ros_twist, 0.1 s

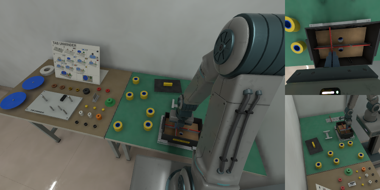R 361 28 908, 1 0 -100, -5 -100 0, 2. Base. Camera -1 163 1570, 64 11 -76, 17 -99 0

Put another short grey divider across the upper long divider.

twist: {linear: {x: 0.001, y: 0.000, z: -0.081}, angular: {x: 0.00, y: 0.00, z: 0.00}}
gripper: {position: 0.000}
cmd_vel: {linear: {x: 0.000, y: 0.000}, angular: {z: 0.00}}
